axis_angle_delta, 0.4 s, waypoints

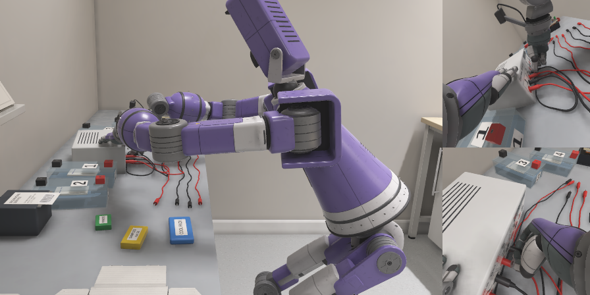R 645 -277 29, 27 50 -82, 30 -85 -42, 0, tips 17 36 106, 18 57 108, 6 45 63, -10 43 56. L 642 -132 59, 16 -19 -97, -59 77 -25, 30, tips 56 -104 75, 27 -144 96, 4 -155 100, -18 -145 97. Base. Camera 174 1250 518, 9 -96 -27, -99 -10 4

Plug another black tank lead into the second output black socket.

right position: 1.4 0.5 -0.1; rotation: 0.37 -0.77 0.52 0.2; thumb: 0.5 2.2 -1.4; index: 0.5 -2.2 -1.8; middle: 0.0 0.0 0.0; ring: 0.0 0.0 0.0
left position: -0.3 0.4 -2.1; rotation: 0.74 0.67 0.01 6.2; gripper: 1.5; thumb: 0.0 0.0 0.0; index: -0.1 0.4 0.5; middle: 0.2 2.8 2.3; ring: 0.1 0.4 0.4
base: 0.0 0.0 0.0
